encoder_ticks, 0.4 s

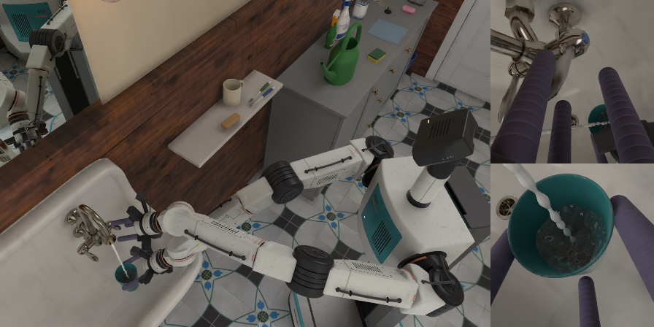R joints 104 -17 1 48 119 14 36, 943 -48 900, 77 0 -64, 32 -87 38, 84. L joints 108 -7 53 41 89 35 -2, 939 -120 1110, 78 -27 -56, -57 -67 -47, 46. Torso joints 745. Camera 698 531 2243, -13 -60 -79, -99 16 5
3228,1859,2060,2591,3398,2213,2462,84,3275,1967,2649,2517,3058,2441,2022,46,745

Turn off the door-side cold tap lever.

3229,1858,2058,2593,3397,2211,2465,74,3273,1980,2671,2520,3101,2520,1928,46,745
